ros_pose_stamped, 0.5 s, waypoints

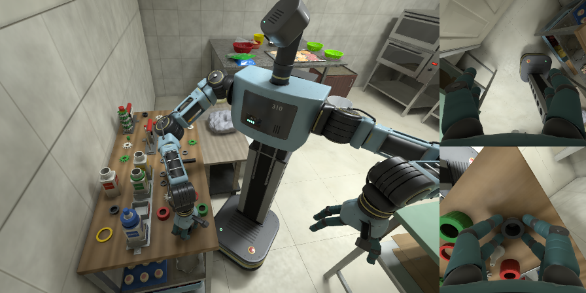R 483 -83 883, 0 0 -100, 100 10 0, 31, tips 19 -23 131, 19 23 131, -19 23 131, -19 -23 131. L 362 342 1140, 0 0 -100, 0 -100 0, 112, tips 19 66 131, 19 -66 131, -19 -66 131, -19 66 131. Base. Camera 733 192 1628, -64 -39 -66, -56 83 5
right_pose: {position: {x: 0.4832, y: -0.0827, z: 0.8831}, orientation: {x: 0.672, y: 0.741, z: 0.000, w: 0.000}}
right_gripper: {position: 0.0307}
right_thumb: {thumb_x: 0.0186, thumb_y: -0.0235, thumb_z: 0.1314}
right_index: {index_x: 0.0186, index_y: 0.0234, index_z: 0.1313}
right_middle: {middle_x: -0.0186, middle_y: 0.0232, middle_z: 0.1310}
right_ring: {ring_x: -0.0186, ring_y: -0.0232, ring_z: 0.1311}
left_pose: {position: {x: 0.3618, y: 0.3416, z: 1.1396}, orientation: {x: 1.000, y: 0.000, z: -0.001, w: 0.000}}
left_gripper: {position: 0.1117}
left_thumb: {thumb_x: 0.0186, thumb_y: 0.0661, thumb_z: 0.1310}
left_index: {index_x: 0.0186, index_y: -0.0661, index_z: 0.1310}
left_middle: {middle_x: -0.0186, middle_y: -0.0661, middle_z: 0.1310}
left_ring: {ring_x: -0.0186, ring_y: 0.0661, ring_z: 0.1310}
base: {forward: 0.0000, left: 0.0000, turn_left: 0.000}

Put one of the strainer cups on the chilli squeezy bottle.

right_pose: {position: {x: 0.4833, y: -0.0830, z: 0.8842}, orientation: {x: 0.672, y: 0.741, z: 0.000, w: 0.000}}
right_gripper: {position: 0.0024}
right_thumb: {thumb_x: 0.0186, thumb_y: -0.0110, thumb_z: 0.1287}
right_index: {index_x: 0.0186, index_y: 0.0088, index_z: 0.1282}
right_middle: {middle_x: -0.0186, middle_y: 0.0090, middle_z: 0.1279}
right_ring: {ring_x: -0.0186, ring_y: -0.0093, ring_z: 0.1280}
left_pose: {position: {x: 0.3619, y: 0.3418, z: 1.1394}, orientation: {x: 1.000, y: -0.001, z: 0.000, w: 0.000}}
base: {forward: 0.0001, left: 0.0000, turn_left: 0.000}
